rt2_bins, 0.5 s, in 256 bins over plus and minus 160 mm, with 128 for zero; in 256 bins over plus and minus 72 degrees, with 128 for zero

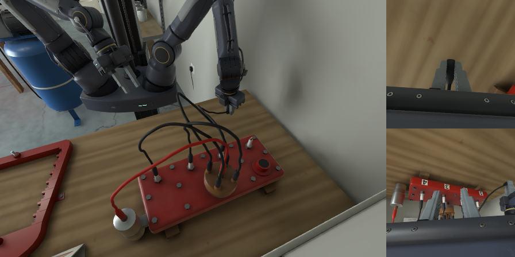R 329 76 228, 40 41 -82, -71 71 0, 34. L 320 445 64, -11 16 -98, 81 59 1, 13. Base. Camera 884 230 628, -65 7 -76, 11 99 -1

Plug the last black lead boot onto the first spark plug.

0 128 128 128 128 128 128 176 184 136 177 93 100 157 254 128 128 128
